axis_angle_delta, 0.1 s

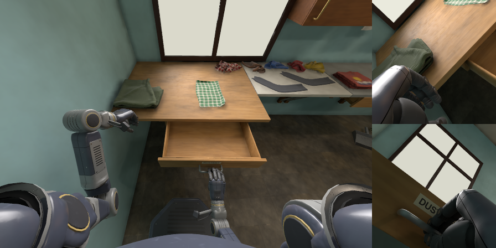R 319 -130 665, 93 0 -38, 38 2 93, 0, tips 16 42 123, 22 52 126, 5 50 124, -12 52 121, -27 55 110. L 461 253 870, 8 -2 -100, -96 26 -9, 21, tips 15 -29 124, 21 -65 126, 4 -65 125, -12 -65 121, -28 -67 109. Base. Head 0 52. Camera 108 1 1347, 61 0 -79, 0 -100 0

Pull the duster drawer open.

right position: -1.1 -0.2 0.1; rotation: 0.93 -0.03 -0.37 0.7; thumb: 0.3 3.0 -1.6; index: -0.3 -2.2 -1.1; middle: -0.1 -0.3 -0.1; ring: 0.1 -0.8 -0.4; little: 0.1 -0.5 -0.1
left position: 0.0 0.0 0.0; gripper: 2.1; thumb: 0.0 0.0 0.0; index: 0.0 0.0 0.0; middle: 0.0 0.0 0.0; ring: 0.0 0.0 0.0; little: 0.0 0.0 0.1
base: 0.0 0.0 0.0
